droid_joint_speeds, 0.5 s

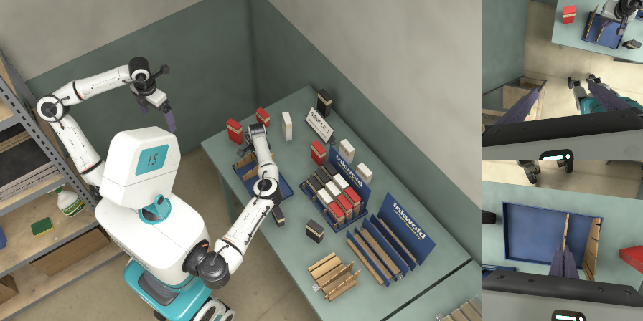R joints 88 -3 -105 47 -81 78 -109, 567 0 47, 0 0 -100, 38 92 0, 3. L joints -10 138 40 102 -38 98 -143, 347 270 412, 0 0 -100, 0 -100 0, 128. Torso joints 406. Base. Camera -188 -675 1716, 37 39 -84, 62 -78 -8

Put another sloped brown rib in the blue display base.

[-0.02, 0.00, 0.00, -0.01, 0.00, -0.01, -0.01, 0.86, 0.00, 0.00, 0.00, 0.00, 0.00, 0.00, 0.00, 0.00, 0.000, 0.000, 0.000, 0.000]
